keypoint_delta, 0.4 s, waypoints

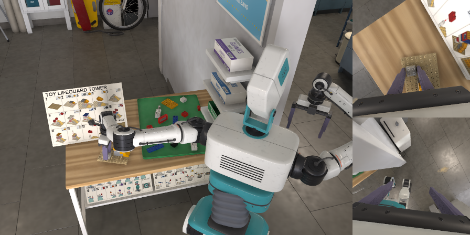R 598 943 1070, 0 100 0, 89 0 -46, 128. L -343 1220 1167, -12 99 2, 15 0 99, 39. Base. Camera 1246, 1 64 77, 100 -2 0

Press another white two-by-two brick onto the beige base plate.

R500500500 L503459504501500501500500501 B500500500
